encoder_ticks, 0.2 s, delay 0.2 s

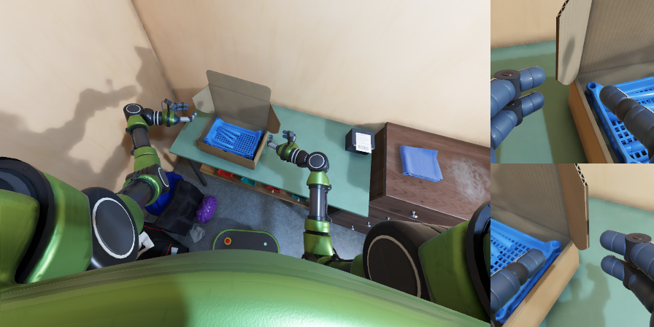R joints 3 -10 112 64 -68 38, 569 -109 984, 87 25 -42, 28 -96 1, 45, tips 0 -32 145, 12 31 146, -12 31 146. L joints 30 29 61 71 -108 9, 688 317 982, 73 -55 -39, -61 -80 -1, 45, tips 0 32 145, 12 -30 147, -12 -30 147. Torso joints 677. Base. Camera 95 6 1661, 44 3 -90, 7 -100 0
2077,1930,3327,2772,1274,2483,45,0,-32,145,12,31,146,-12,31,146,2384,2380,2741,2857,818,2149,45,0,32,145,12,-30,147,-12,-30,147,677,0,0,2048

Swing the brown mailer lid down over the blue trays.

2084,2065,3285,2747,1142,2582,26,0,-21,145,12,19,146,-12,20,146,2329,2460,2700,2830,820,2221,25,0,20,145,12,-18,147,-12,-19,147,677,0,0,2048
